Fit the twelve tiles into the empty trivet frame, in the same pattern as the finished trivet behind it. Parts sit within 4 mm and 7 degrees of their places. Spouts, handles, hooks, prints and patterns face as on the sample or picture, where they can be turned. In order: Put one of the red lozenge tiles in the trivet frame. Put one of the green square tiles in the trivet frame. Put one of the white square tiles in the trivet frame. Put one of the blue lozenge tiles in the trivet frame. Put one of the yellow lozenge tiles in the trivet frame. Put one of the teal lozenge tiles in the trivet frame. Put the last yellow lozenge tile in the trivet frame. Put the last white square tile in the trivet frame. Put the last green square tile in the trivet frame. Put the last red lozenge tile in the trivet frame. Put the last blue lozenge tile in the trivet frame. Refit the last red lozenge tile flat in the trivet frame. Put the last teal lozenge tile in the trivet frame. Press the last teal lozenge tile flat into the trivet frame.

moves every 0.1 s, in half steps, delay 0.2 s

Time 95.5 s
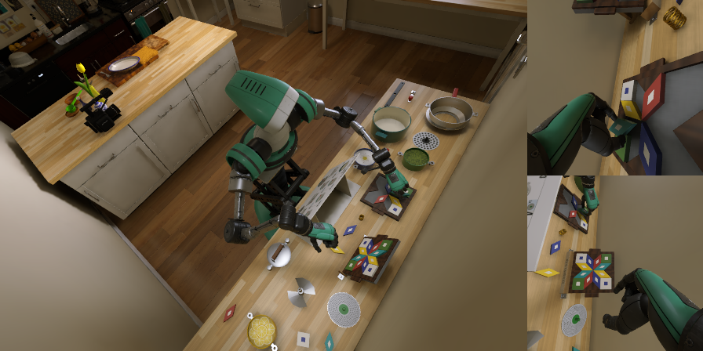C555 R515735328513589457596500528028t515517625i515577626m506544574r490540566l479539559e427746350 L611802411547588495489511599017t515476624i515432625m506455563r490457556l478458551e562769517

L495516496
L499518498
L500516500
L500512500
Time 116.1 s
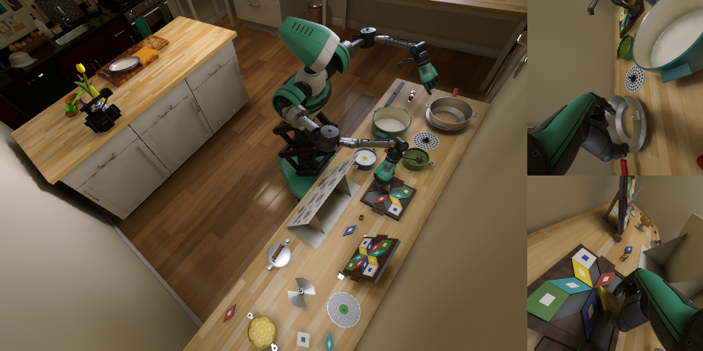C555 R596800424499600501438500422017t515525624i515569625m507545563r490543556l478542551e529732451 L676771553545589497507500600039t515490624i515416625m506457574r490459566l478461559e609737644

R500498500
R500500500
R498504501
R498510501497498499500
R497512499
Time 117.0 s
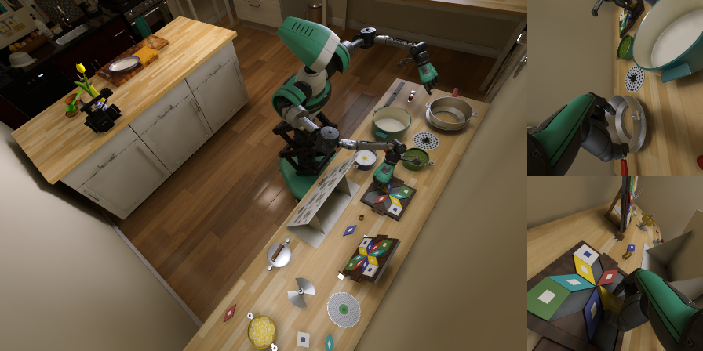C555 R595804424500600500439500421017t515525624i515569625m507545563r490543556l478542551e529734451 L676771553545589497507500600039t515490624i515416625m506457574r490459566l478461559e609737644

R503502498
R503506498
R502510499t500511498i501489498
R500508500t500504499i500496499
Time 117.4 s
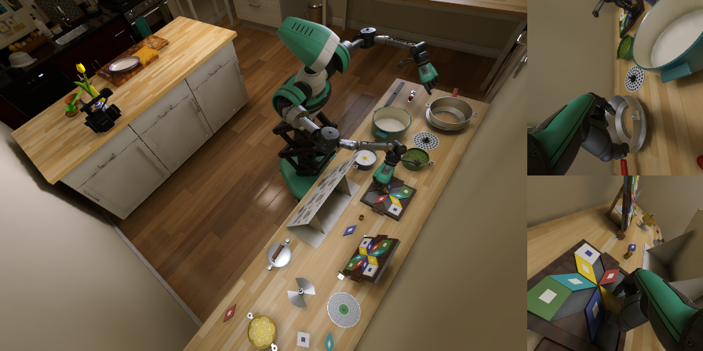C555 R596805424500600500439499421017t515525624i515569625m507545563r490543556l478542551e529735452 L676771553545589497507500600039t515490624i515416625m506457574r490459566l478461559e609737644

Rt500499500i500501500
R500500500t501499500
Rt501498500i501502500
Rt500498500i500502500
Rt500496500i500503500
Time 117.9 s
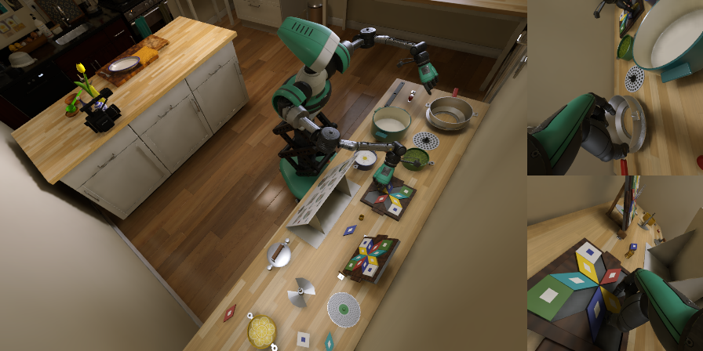C555 R596807424500600500439499421020t515523624i515571625m507545563r490543556l478542551e530736452 L676771553545589497507500600039t515490624i515416625m506457574r490459566l478461559e609737644

hold
hold
hold
hold
R500490500
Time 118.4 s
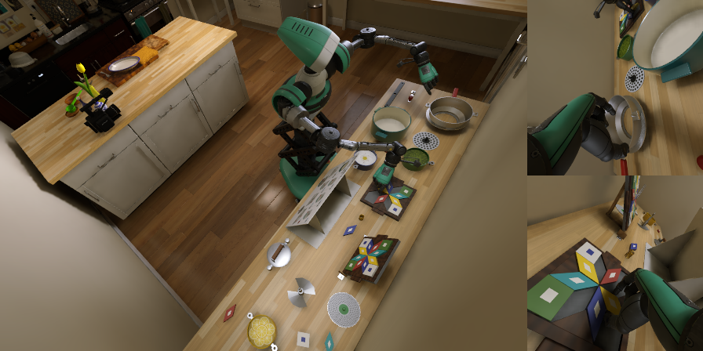C555 R596807424500600500439499421025t515519624i515574625m507545563r490543556l478542551e530736452 L676771553545589497507500600039t515490624i515416625m506457574r490459566l478461559e609737644

R500482500
R500470500m500499503r500499502l500499502e501482497
R498464501t500498500i500502500m500499507r500497504l501498503e497476495
R497456499498496497500t500493500i500508500m500499508r500498506l501498505
R496448498496490493500t500489500i500512500m500500506r500499504l500499503
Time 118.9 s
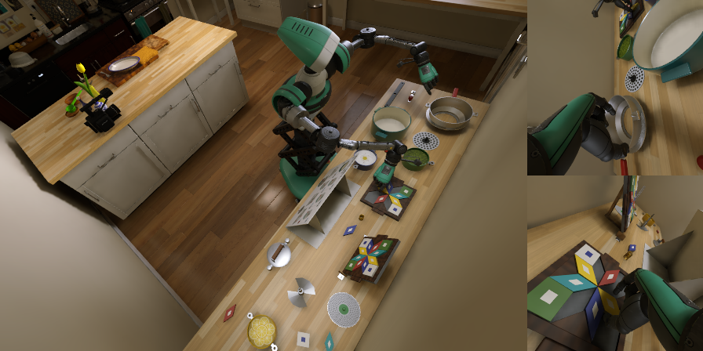C555 R596803424500600500439500421025t515519624i515574625m507544563r490543556l478541551e530734452 L676771553545589497507500600039t515490624i515416625m506457574r490459566l478461559e609737644

R494432487492484488500m500500505
R492420477490480485500r500500502l500500502
R486412458489478481500e434456467
R484412444488474479500r500500502e426458468
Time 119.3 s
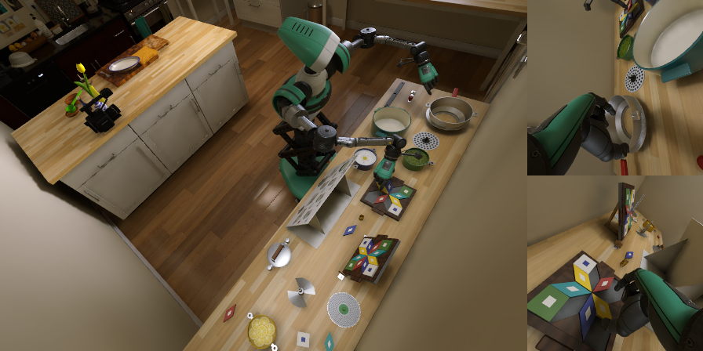C555 R596793423504600497444500417040t515510624i515585626m507543572r490541562l478539556e524728448 L677771553545589497507500600039t515490624i515416625m506457574r490459566l478461559e609737644

R481416429490474478500r500500502l501500502e418464471
R478426421490474478500r500500502e418476475
R478434414492474477500
R478444411493474478500l500500501
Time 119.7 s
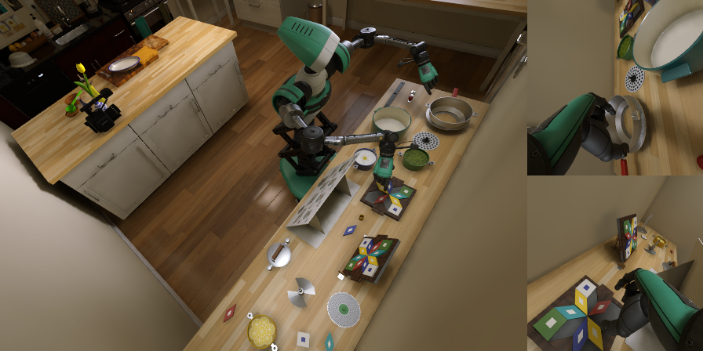C555 R594775412520598491459500409042t515508624i515586625m507543574r490540564l478539558e509719442 L676771553545589497507500600039t515490624i515416625m506457574r490459566l478461559e609737644

R479456415494476480500
R480466424495480482500
R486480440497486485500
R490488456498490489500
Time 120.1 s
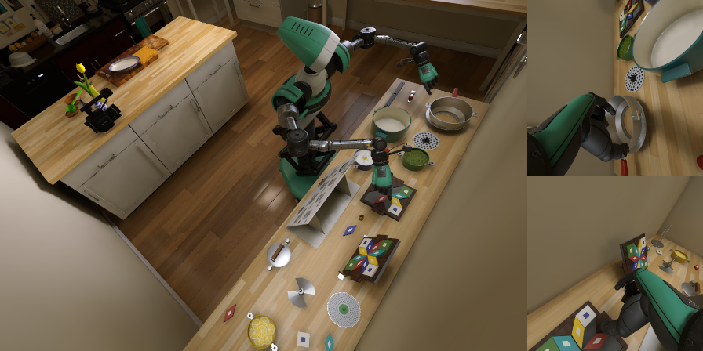C555 R590763394536593491476500403043t515507624i515586625m507543574r490541566l479539560e494718438 L676771553545589497507500600039t515490624i515416625m506457574r490459566l478461559e609737645

R496496476498494494500
hold
R500500500
hold
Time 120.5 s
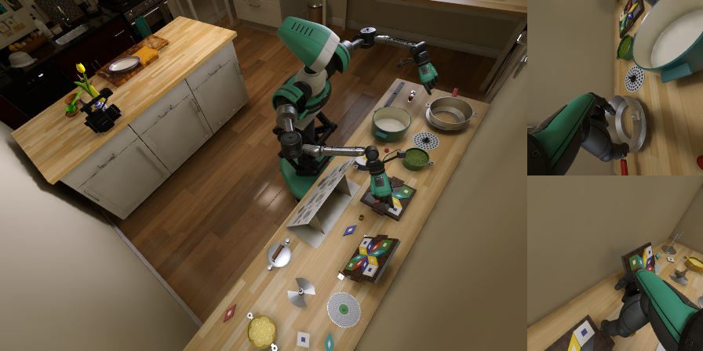C555 R588760384543590493484500401043t515507624i515586625m507543574r490541566l479539560e489720437 L676771553545589497507500600039t515490624i515416625m506457574r490459566l478461559e609737645

hold
hold
hold
R501500502
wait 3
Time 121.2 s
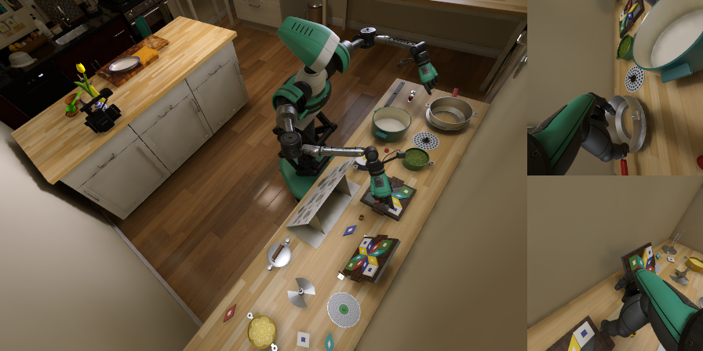C555 R588760384544590493484500401043t515507624i515586625m507543574r490541566l479539560e488720437 L676771553545589497507500600039t515490624i515416625m506457574r490459566l478461559e609737644

B500498500
B501492498
B503483496
B505474494
B507465493
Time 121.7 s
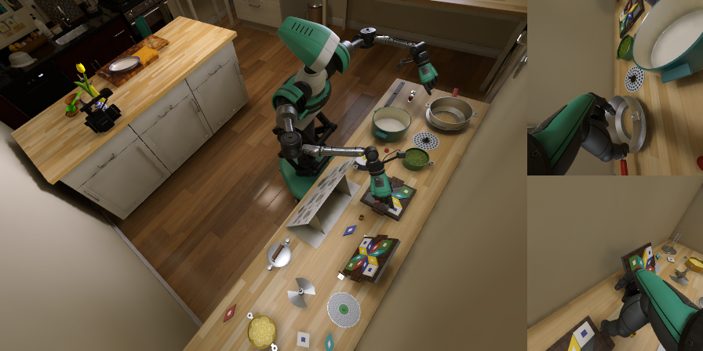C555 R588760384544590493484500401043t515507624i515586625m507543574r490541566l479539560e488720437 L676771552545589497507500600039t515490624i515416625m506457574r490459566l478461559e609737643

B508457491
B509449489
B510443488
B511438487
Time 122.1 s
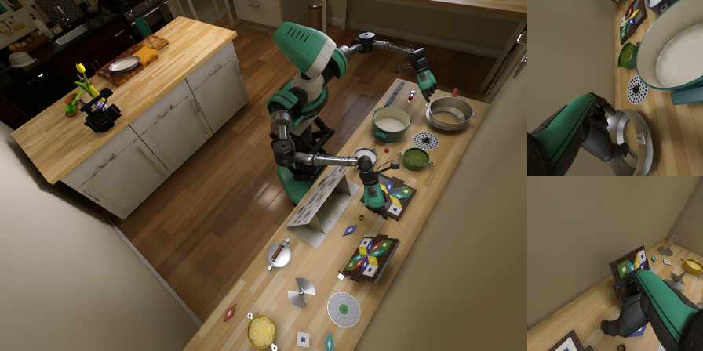C555 R578760370543590492482500402043t515507624i515586625m507543574r490541566l479539560e479720425 L669771537545589496509500600039t515490624i515416625m506457574r490459566l478461559e604737629

B512434486
B512430485
B513427485
B513426484
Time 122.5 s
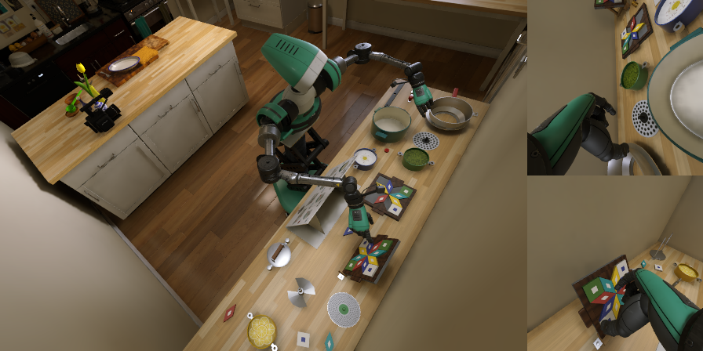C555 R558760346543590490478500402043t515507624i515586625m507543574r490541566l479539560e462720404 L656771508545589494513500599039t515490624i515416625m506457574r490459566l478461559e594737604

B513427484
B512429485
B512431486
B512435486
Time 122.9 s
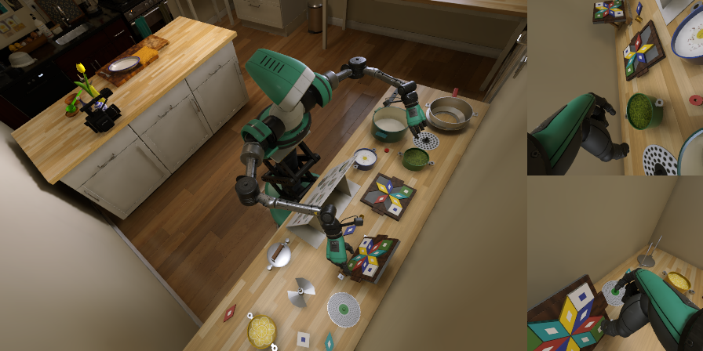C555 R533760317543590488474500404043t515507624i515586625m507543574r490541566l479539560e440720380 L639771475545589492517500599039t515490624i515416625m506457574r490459566l478461559e581737573

B511440487
B510446488
B508452490
B507460491
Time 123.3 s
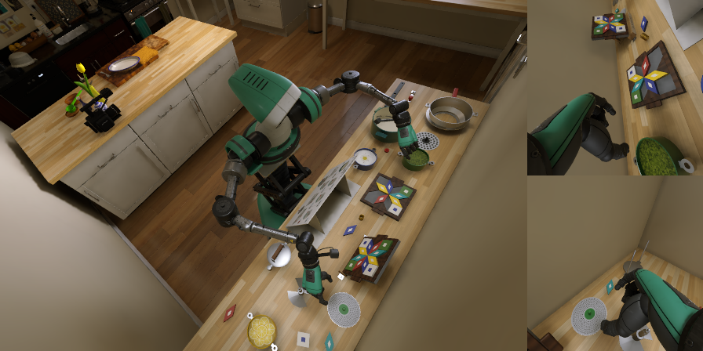C555 R510760292542590487470500405043t515507624i515586625m507543574r490541566l479539560e419720359 L622770446545589491521500598039t515490624i515416625m506457574r490459566l478461559e568737547

B506468493
B505477495
B503486497
hold
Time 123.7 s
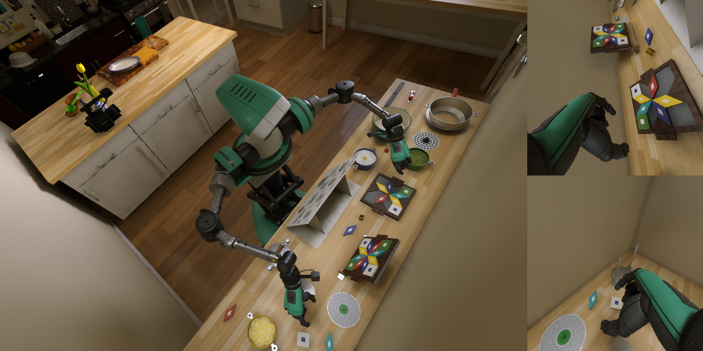C555 R495760277542590486467500405043t515507624i515586625m507543574r490541566l479539560e406720346 L610770428544589489524500597039t515490624i515416625m506457574r490459566l478461559e560737530

hold
hold
hold
hold
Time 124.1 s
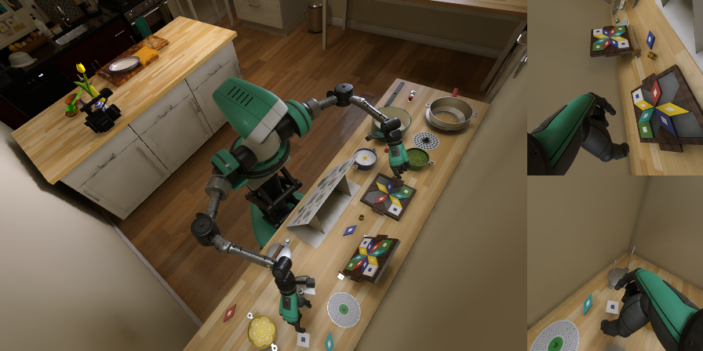C555 R492760274542590486467500406043t515507624i515586625m507543574r490541566l479539560e403720343 L608771424544589489524500597039t515490624i515416625m506457574r490459566l478461559e558737526

R495506489500498500500
R492512481
R489524473500496500500
R488538467500494500500
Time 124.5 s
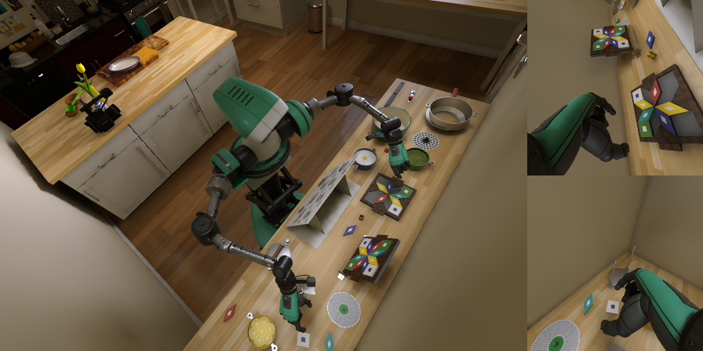C555 R492761273542590486467500405043t515507624i515586625m507543574r490541566l479539560e403720343 L608771424544589489524500597039t515490624i515416625m506457574r490459566l478461559e558737526

R486556461500490500500
R485572457500490500500
R485584460499488498500
R487592466499488498500e509532496
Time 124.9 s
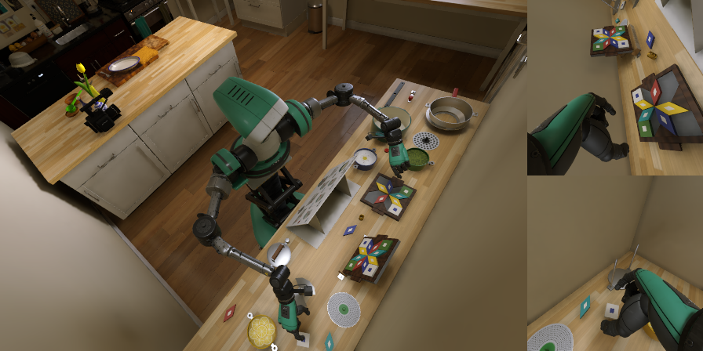C555 R490768267542590488472500404043t515507624i515586625m507543574r490541566l479539560e403724343 L608771424544589489524500597039t515490624i515416625m506457574r490459566l478461559e558737526

R488594472500488500500e513530498
R493592478500488500500e519532499
R495582486499490498500
R496572493499492498500
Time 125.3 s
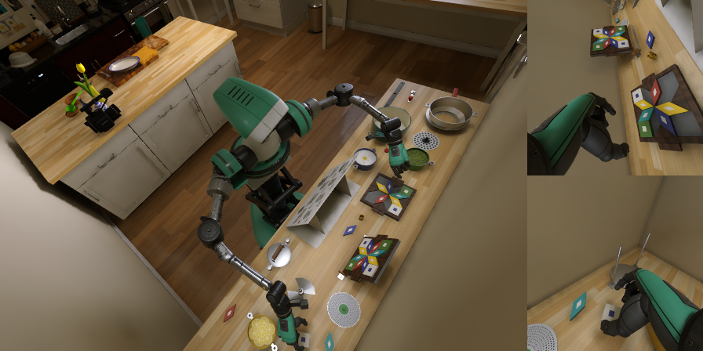C555 R487787260543590492480501402043t515507624i515586625m507543574r490541566l479539560e405730342 L608771424544589489524500597039t515490624i515416625m506457574r490459566l478461559e558737526

R498556497500494500500
R499540498500494500500
R500520500
R499506498
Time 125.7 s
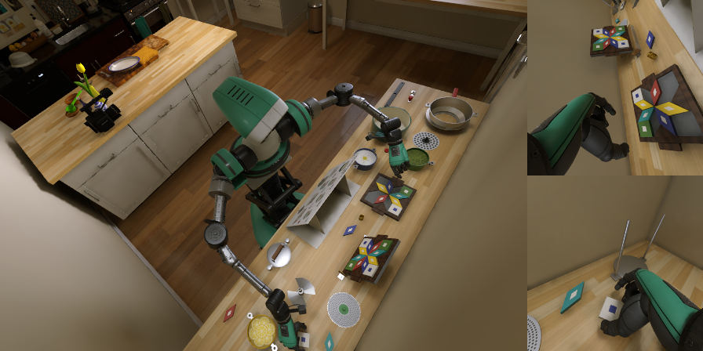C555 R486802258544589495486501401043t515507624i515586625m507543574r490541566l479539560e408737343 L608771424544589489524500597039t515490624i515416625m506457574r490459566l478461559e558737526

hold
hold
R494508502500504500500
R488516501500506500500
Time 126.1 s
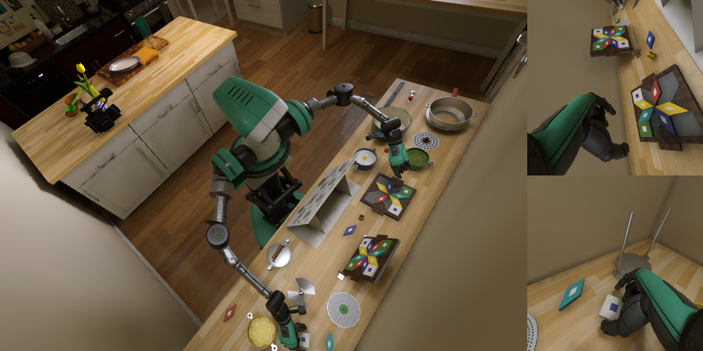C555 R486804258545589495488501401043t515507624i515586625m507543574r490541566l479539560e409738343 L608771424544589489524500597039t515490624i515416625m506457574r490459566l478461559e558737526

R488522501
R496520501500502500500t500502500i500498500
R500518500
R500514500t501507500i501493500m500500499r500500499l500500499
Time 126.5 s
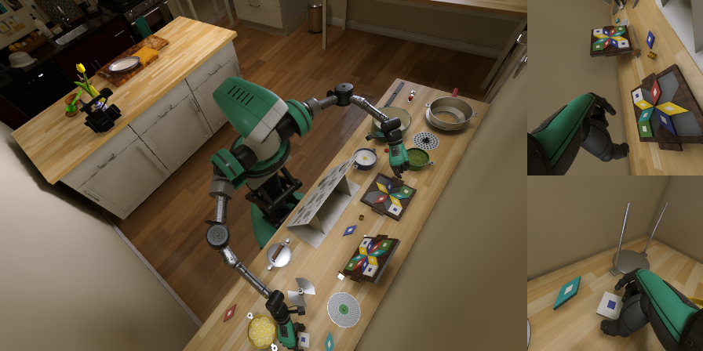C555 R484808258544589494485501401042t515508624i515586625m507543574r490541566l479539560e409739343 L608771424544589489524500597039t515490624i515416625m506457574r490459566l478461559e558737526

R500506500t500503500i500497500m499500500r500500501l501500500
Rt500505500i500495500r500499500
Rt500499500i500501500m500500501r500500501
Rt500503500i500495500
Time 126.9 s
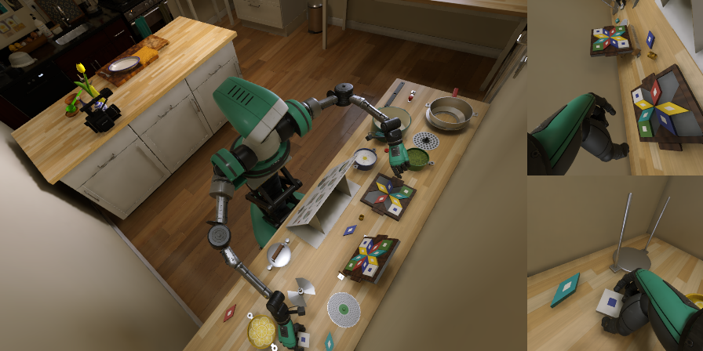C555 R484810258544589494485501401035t515512624i515581626m506543574r490540566l479539559e410740343 L608771424544589489524500597039t515490624i515416625m506457574r490459566l478461559e558737526

Rt500504500i500495500
hold
Rt500499500i500499500
Rt500504499i500494499m500500499r500500499
Rt501510498i501489498m500500497r500500497l500500498
Rt501515498i501486498
Rm500500497r500500497l500500497
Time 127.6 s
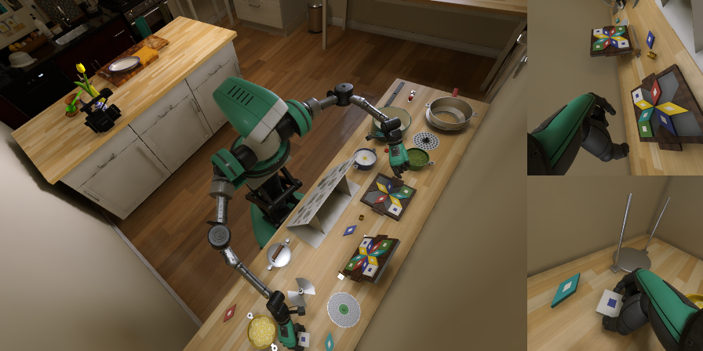C555 R485810258544589494485501401030t515515624i515576625m506543574r490540566l479539560e410740343 L608771424544589489524500597039t515490624i515416625m506457574r490459566l478461559e558737526

R500494500t501515498i502485497m500500497r500500497
R500488500m500500497r500500497l501500498
R500478500i502485497m500500497r500500497l501501498
R500470500
R498460501500502500500m500500497r500500497l500500498e491478497
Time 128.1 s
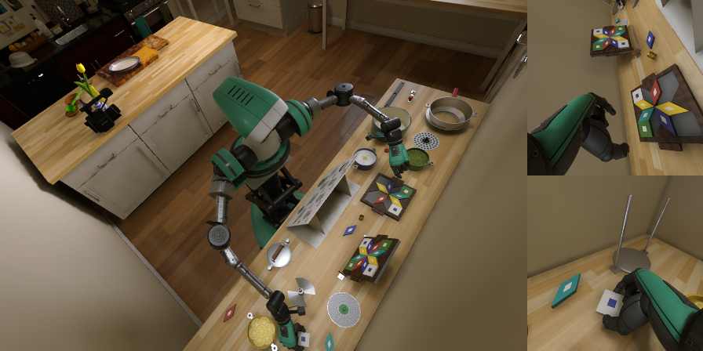C555 R485809258544589494485501401028t515516624i515575625m506543569r490540561l479539556e409740343 L608771424544589489524500597039t515490624i515416625m506457574r490459566l478461559e558737526

R499452503498506501500
R504436507498512501500m500500497r500501498l500500498
R511420512498516501500
R518404519496518501500
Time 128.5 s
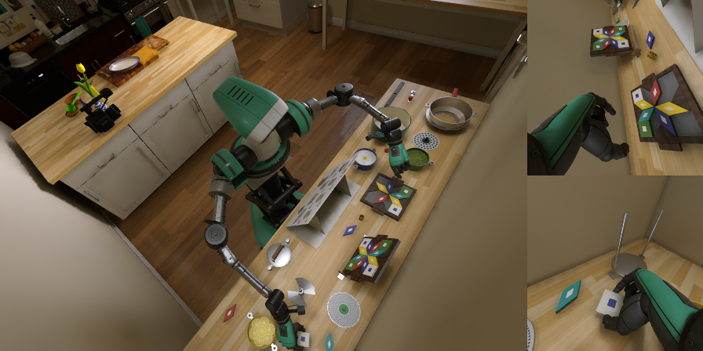C555 R485802258544589493483500401028t515516624i515575625m506544566r491540558l479540553e407736343 L608771424544589489524500597039t515490624i515416625m506457574r490459566l478461559e558737526

R525396527496520501500m500501499r499501499l500501499e502458499
R536396536497520502500e514456500
R545398545497520502500e524458500
R552404552497522502500m500501499r500501499l500501499e537462501
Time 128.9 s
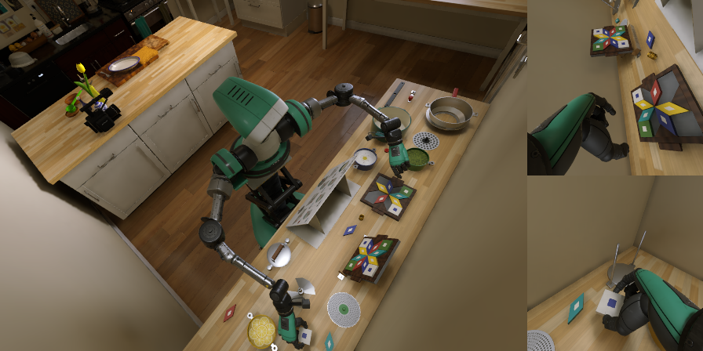C555 R488784261542589485471497404028t515516624i515575625m506544564r490541557l479540552e406729342 L608771424544589489524500597039t515490624i515416625m506457574r490459566l478461559e558737526

R557412556497522502500e550462503
R563418561497522502500
R565426565497520502500
R565436565497520502500
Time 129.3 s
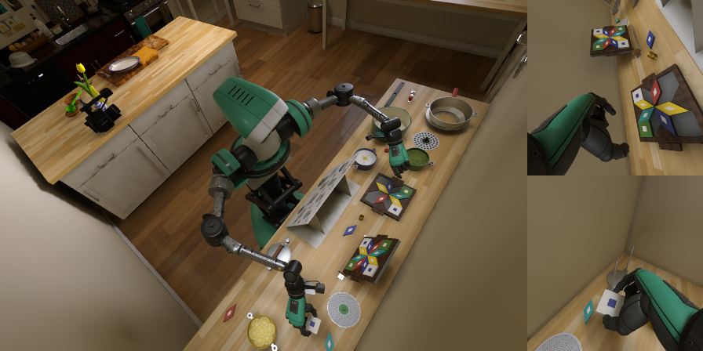C555 R497764270538589476457494410029t515516624i515575625m506545563r490542556l478542551e413721343 L608771424544589489524500597039t515490624i515416625m506457574r490459566l478461559e558737526

R560450561497518502500
R551462550498514501500e560476517
R538476539499510503500
R524488525499506503500
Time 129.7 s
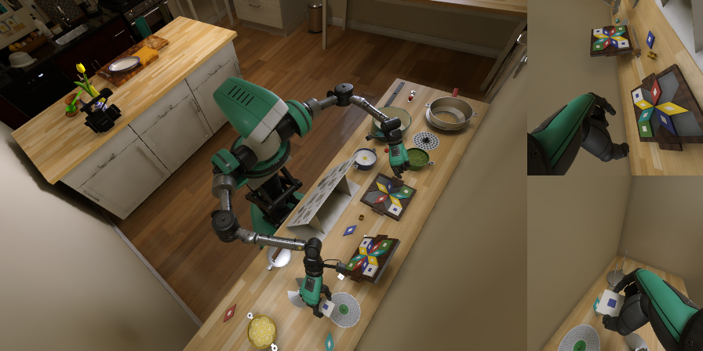C555 R510751283533589469445491417029t515516624i515575625m506545562r490542556l478542551e426716345 L608771424544589489524500597039t515490624i515416625m506457574r490459566l478461559e558737526

R511496512
hold
hold
B499501500
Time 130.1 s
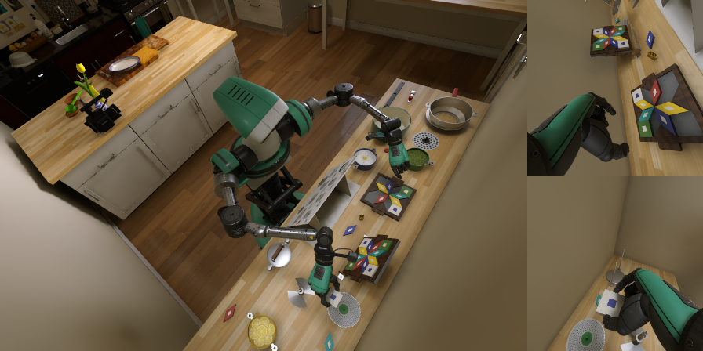C555 R516748289530589467441490420029t515516624i515575625m506545562r490542556l478542551e434713347 L608771424544589489524500597039t515490624i515416625m506457574r490459566l478461559e558737526

B498505501
B496509502
B495514503
R503498505 B492519504
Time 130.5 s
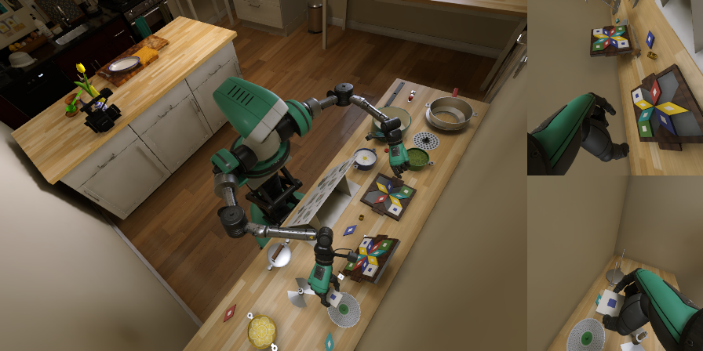C555 R516748289530589467441490420029t515516624i515575625m506545562r490542556l478542551e434713348 L608771425544589489524500597039t515490624i515416625m506457574r490459566l478461559e558737527

B490524505
R501498504499502498500 B488528506
B487532507
R499498503500500500500 B485536508
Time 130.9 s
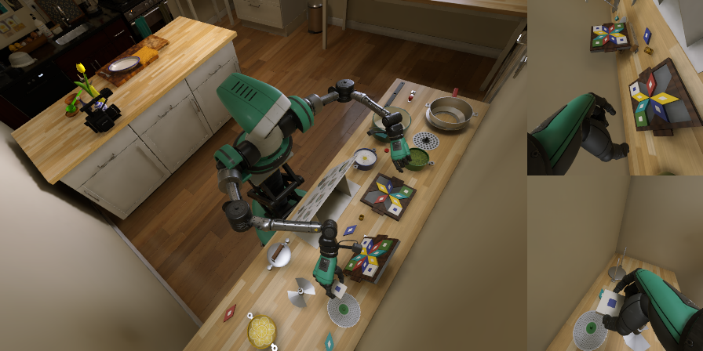C555 R521748297531589467442490419029t515516624i515575625m506545562r490542556l478542551e439713355 L612771434544589490523500597039t515490624i515416625m506457574r490459566l478461559e561737535

R501498502 B483540508
B482543509
B481546510
B479548511
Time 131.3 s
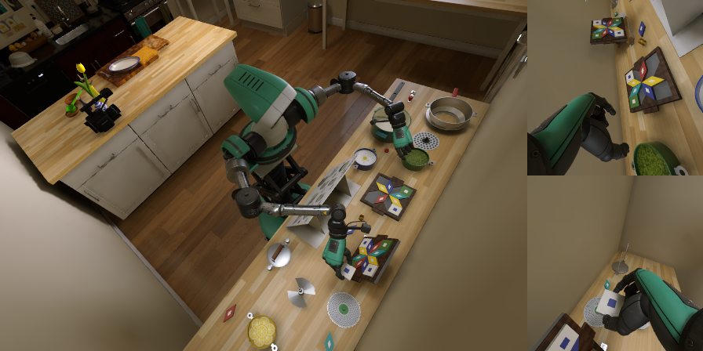C555 R532748312532589468443491418029t515516624i515575625m506545562r490542556l478542551e448713369 L620771451544589491521500598039t515490624i515416625m506457574r490459566l478461559e566737552

B478550511
B478552511
B478553511
B477554511
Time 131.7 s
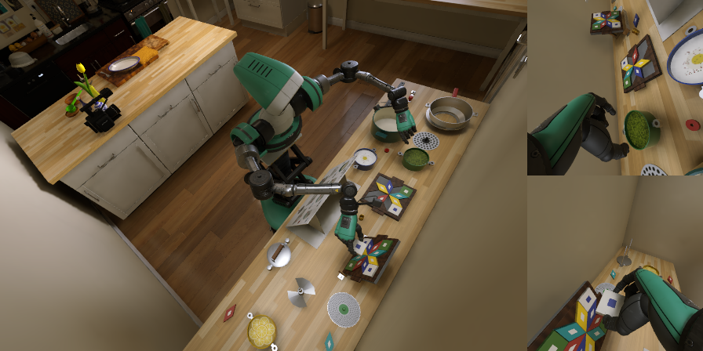C555 R545748334532589469446491417029t515516624i515575625m506545562r490542556l478542551e459713388 L629771476545589492518500598039t515490624i515416625m506457574r490459566l478461559e572737575

B477554511
B478554511
B478552512
B478551512
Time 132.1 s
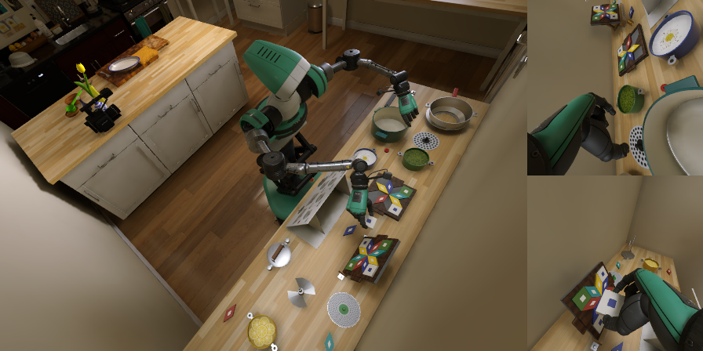C555 R559748359533589470448490415029t515516624i515575625m506545562r490542556l478542551e472713410 L639771503545589493515500599039t515490624i515416625m506457574r490459566l478461559e579737600

R499500498 B479550511
B480548510
B481545509
B482542509
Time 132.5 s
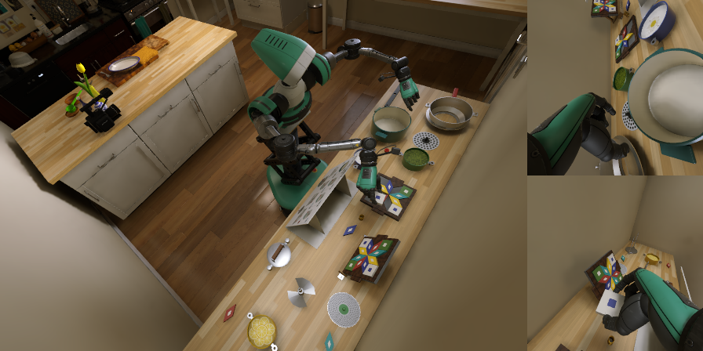C555 R573748384534589471451490413029t515516624i515575625m506545562r490542556l478542551e484713432 L647771530545589495512500599039t515490624i515416625m506457574r490459566l478461559e584737625

B484539508
B485535508
B487531507
B489527506
